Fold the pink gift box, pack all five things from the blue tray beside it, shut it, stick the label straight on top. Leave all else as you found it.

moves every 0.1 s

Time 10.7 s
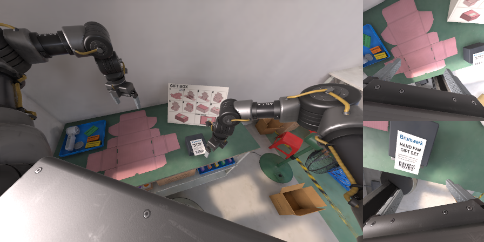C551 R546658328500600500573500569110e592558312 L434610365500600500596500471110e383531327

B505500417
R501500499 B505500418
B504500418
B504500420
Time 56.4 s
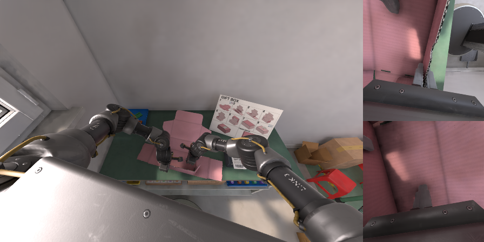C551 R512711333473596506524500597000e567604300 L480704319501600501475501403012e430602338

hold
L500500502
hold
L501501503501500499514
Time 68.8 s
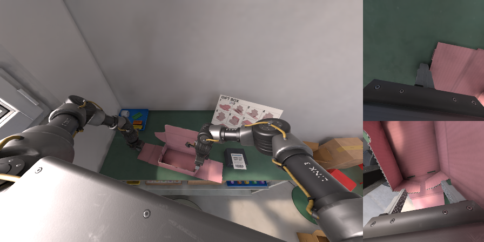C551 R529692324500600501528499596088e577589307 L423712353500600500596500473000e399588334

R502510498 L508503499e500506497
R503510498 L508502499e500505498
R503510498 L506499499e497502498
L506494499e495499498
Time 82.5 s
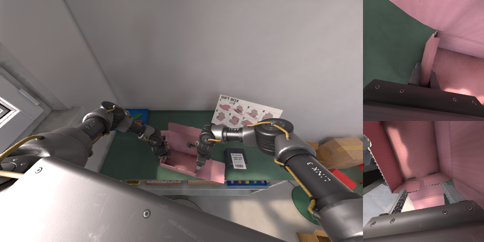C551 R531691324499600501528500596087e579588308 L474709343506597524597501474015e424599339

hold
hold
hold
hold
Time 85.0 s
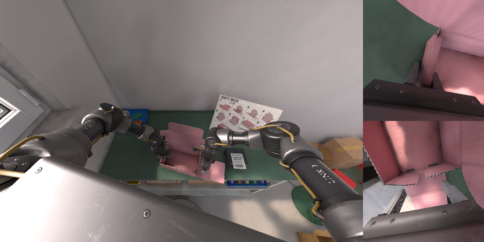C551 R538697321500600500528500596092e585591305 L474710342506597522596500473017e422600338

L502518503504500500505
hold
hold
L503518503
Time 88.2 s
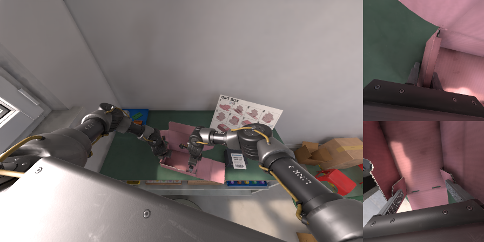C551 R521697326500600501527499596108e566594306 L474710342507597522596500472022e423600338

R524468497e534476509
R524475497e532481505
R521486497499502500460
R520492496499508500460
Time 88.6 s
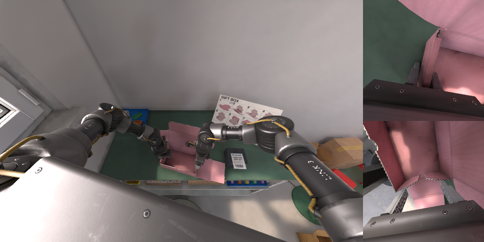C551 R530687323500600501529499596077e579586308 L474710342507597522596500472022e422600338

R521493496499515500460
R524494495499519500460 L502514503
R524496494499520500460
R524500493499520500460
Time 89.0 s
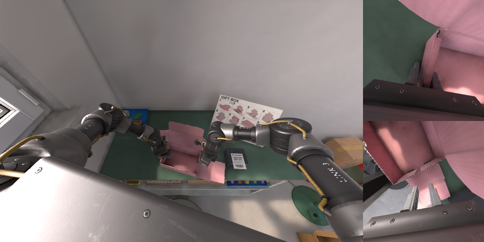C551 R540685320500600500553500585019e589586306 L474710342507597522596500472022e422600338

R523502493499520500500
R523505493499519500500
R523508494500519500500e521504490
R522511495500520500500
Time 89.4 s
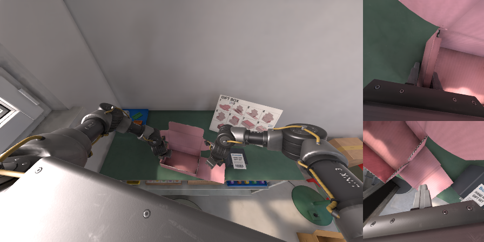C551 R549687316500600500574500567000e599588302 L474710342507597522596500472022e422600338

R522513495499520500500
R521515495499520500500
R520515496500519500500
R520515496500519500500
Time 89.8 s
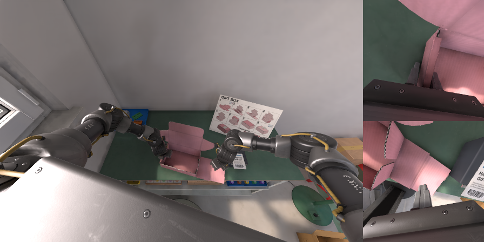C551 R557692314500600500590500544000e606592297 L474710342507597522596500472022e422600338

R521516496500520500500
R521516496500520500500
R520515496500519500500
R520515496499519500500
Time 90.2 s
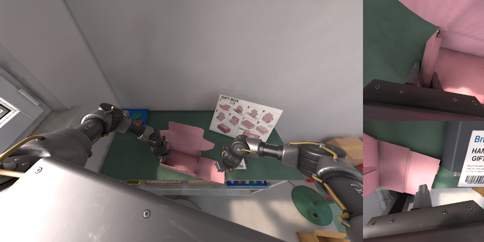C551 R566698311500600500599500517000e613597290 L474710342507597522596500473022e422600338

R520515496499519500500e513507486
R519515496500520500500e512507486
R519515496500520500500e512507485
R516513498500520500500e510507486
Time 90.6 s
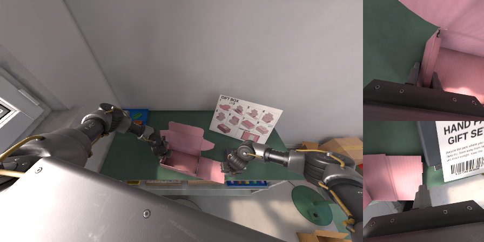C551 R573704309500600500599500488000e617600284 L474711342507597522596500473022e422600338

R512510498500518500500e508506489
R506505500500511500500
hold
R500501503
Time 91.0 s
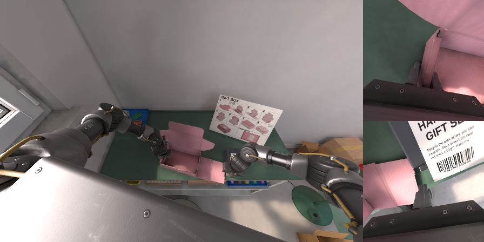C551 R576705308500600500597500475000e619602281 L474710342507597522596500473022e422600338

hold
hold
R498503491501501508500
R496505480503502516500
R496509474505501519500
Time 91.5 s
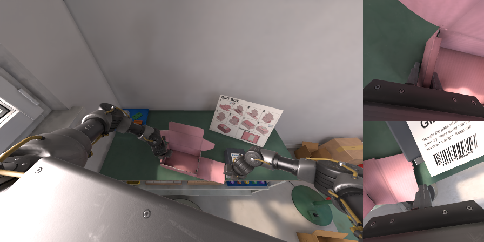C551 R575706303490599502596510474000e626602274 L475710342507597522596500473022e423600337

R495512476506500520500
R494515484505500520500
R494516493505500519500
R492515500504500512500
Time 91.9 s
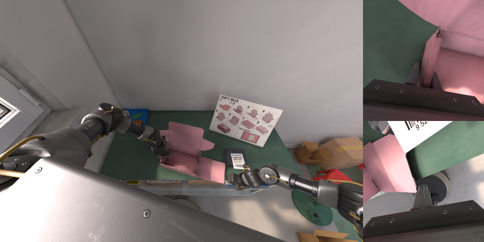C551 R572711296464593509590537475000e634607259 L474710342507597522596500472022e422600338

R491511503502500505500
R491500505
R496492504e503494504
R499487503
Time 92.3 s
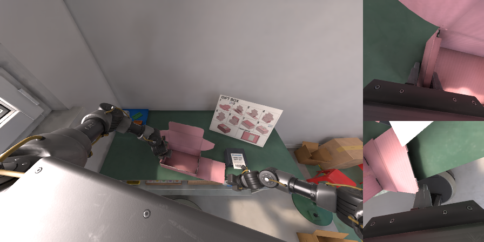C551 R569712296460591511588541476000e633608258 L474710342507597522596500473022e423600338

R499487503
R499488503
R499490503
R497493503
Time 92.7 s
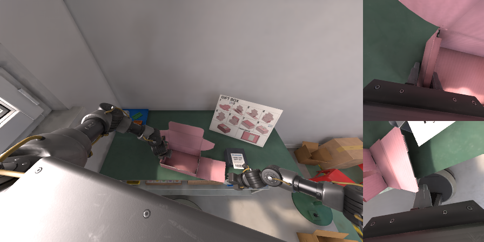C551 R569706297460591511588541476000e635605259 L474710342507597522596500473022e422600338

R495495504499500500514
R493492505498500496510
R492488506497500491522
R489484508496500487500
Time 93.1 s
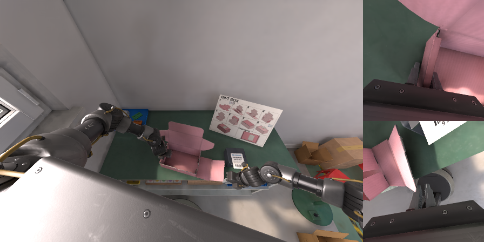C551 R567702297466594509590535475009e634603262 L474710343507597522596500473022e422600338

R488483509496500486525
R485484512496500487500
R483488514496500489516
R478494517498500492500e468498535
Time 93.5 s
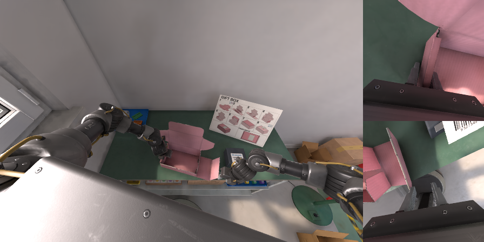C551 R562695300483598504595517474045e626601276 L474710343507597522596500473022e422600338

R474502521499500496511
R472510523
R472516525499500500506
R475524525
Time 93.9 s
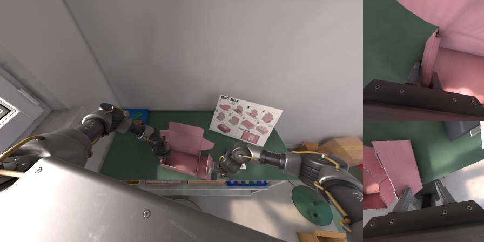C551 R551698307486599503596514474062e613604285 L474710342506597522596500473022e423600338

R479529525
R487529521500501499500
R494525517500501498500e478508506
R499516510
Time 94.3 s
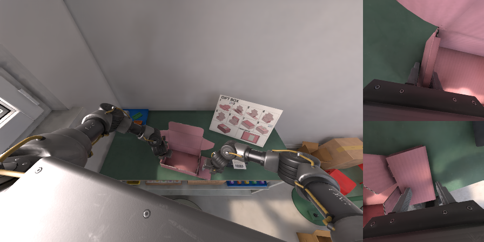C551 R546709315487599503596513474062e601609288 L474710342506597522596500473022e423600338

hold
hold
hold
R500502502
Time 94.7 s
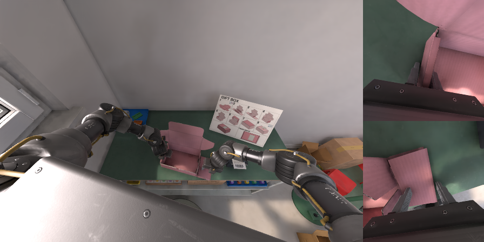C551 R545710316488599503596513474062e600609289 L474710342506597522596500473022e423600338

hold
R499505504499499499500
R498508506499499498500
R497507507
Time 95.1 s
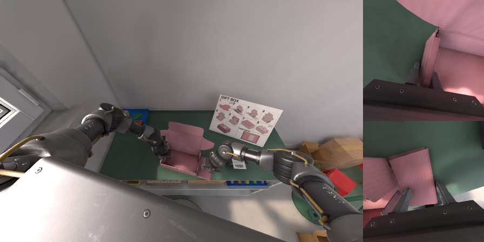C551 R545711317489599503596511474062e598609289 L474710342506597522596500473022e423600338

R496504505
R495504505
R494503505500499502500
R495500505502499507500
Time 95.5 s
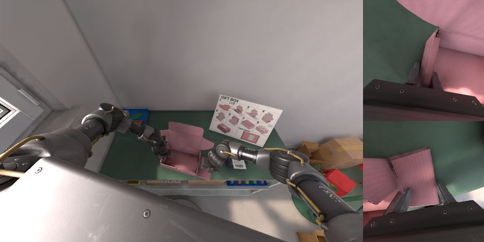C551 R544711317490600502596510474063e596610290 L474710343506597522596500473022e423600338

R494496505503499512503
R494493505504500517497
R495491504505500520495
R496489504506500521500
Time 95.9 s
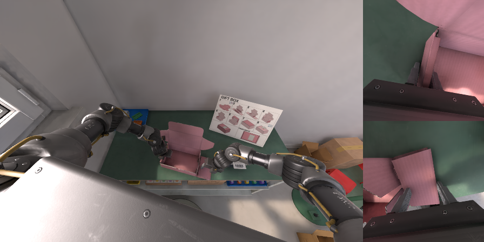C551 R544709317472596507593529475063e607610283 L474710342506597522596500473022e422600338

R494487505506500521500e530500477
R493485507506500521500
R492482509505500520500
R494482509504500515500
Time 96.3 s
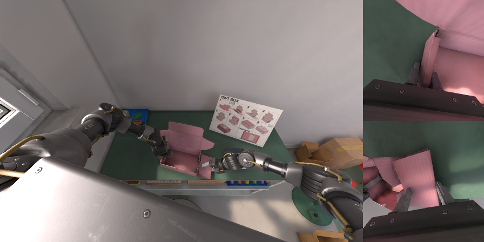C551 R543703318448584513581554478061e618610275 L474710342507597522596500473022e422600338

R495482510503500509494
R492481511501500502500
R487480512499500496500
R481483511497498489500
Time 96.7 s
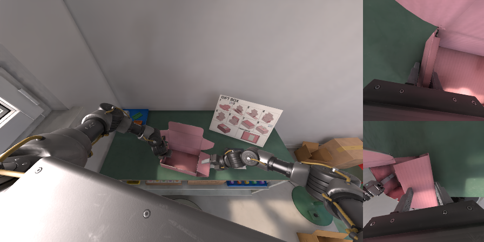C551 R540695321444581515579558479055e620608276 L474710342506597522596500473022e422600338

R477489509497496484500e472485537
R474494508497495481500e461485542
R475498507497496481500
R476501507496496481500
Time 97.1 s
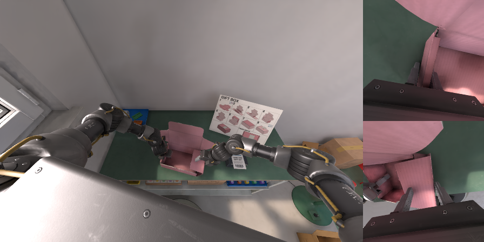C551 R530691323464593509591537482055e606602291 L474710342506597522596500473022e423600338

R478505507496495482500
R485510506497496484500
R495516504498499487500
R504520505505500491500
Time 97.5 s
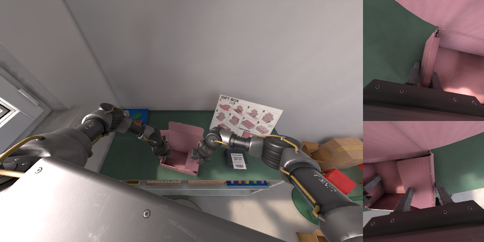C551 R525694325485599505598516485055e587601300 L475710342506597522596500473022e423600338

R508523506511500494485
R511524507514503495500
R511524508513506495470e500513491
R511522507509508492500e488512494
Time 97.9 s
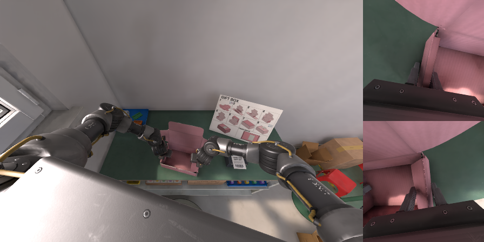C551 R528703327493597521598511483032e586606296 L474710342506597522596500473022e423600338

R509519507504508489484e478514495
R507519505501506491500
R503518504499504495493
R503517503499501498495
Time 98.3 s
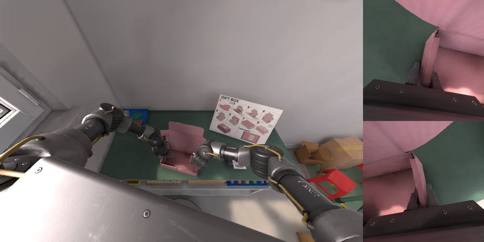C551 R530708328506596526597500475015e579610295 L475710342506597522596500473022e423600338

R501515502499500500500
hold
R500512503
R501511503
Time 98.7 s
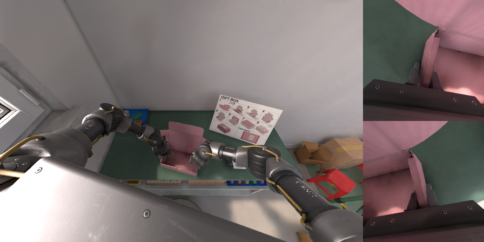C551 R530710328506597524597500474015e578611295 L474710343506597522596500473022e423600338

hold
hold
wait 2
R501510503501500500492 L501502501497500502504
R500510503501500500492 L500489499491501504500
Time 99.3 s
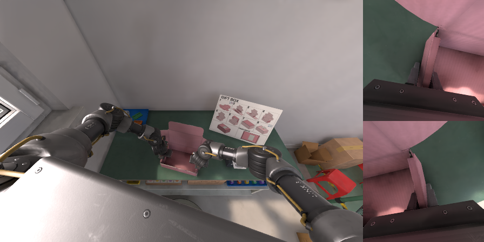C551 R530710328506597524597500474015e578611295 L474710342505598519596500473022e423600338

R500510503501500500492 L501474500493501503500e501480511
L500465499e495476511
R500510502501500500494 L498458498e491473511
R500511502501500500497 L495454498e488471510
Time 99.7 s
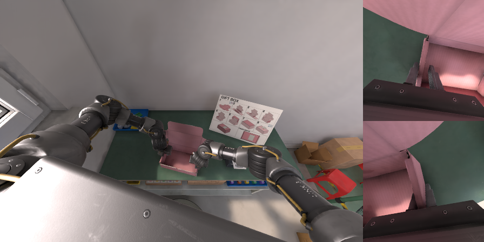C551 R530710328506597524597500474011e577611294 L474697340503599513596501472026e422591342

R500512502 L482461500502498500500e477474505
R500514502 L468473503504496499500e465480497
R499515502 L456489505506495499500e454488489
R499516502 L451502509506495499500e451495482
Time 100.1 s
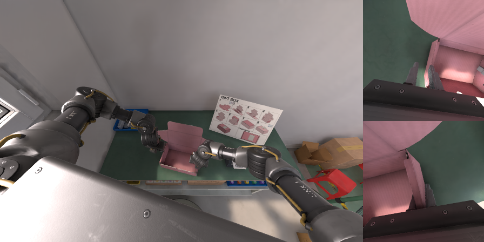C551 R530710328506597523597500474010e577611294 L463684341504598520597501476026e408583342

R499517502 L450507517506495499500e451496478
R499518502502500500495 L454506525506495499500e456493479
R499519502502500500495 L457504533506495499500
R499519502502500500495 L461504537506495499500
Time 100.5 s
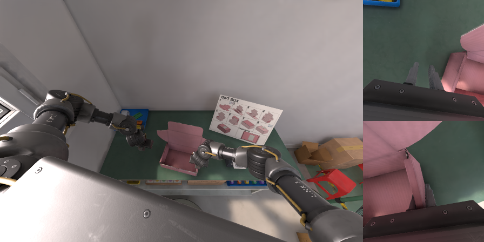C551 R530710328506597523597500474010e577611295 L446686347503596527598502482026e391580334

R499519502502500500514 L467505542506495499500
L472508546506495499500
L479511550506495499500e499501499
L485513551506495499500e508505504
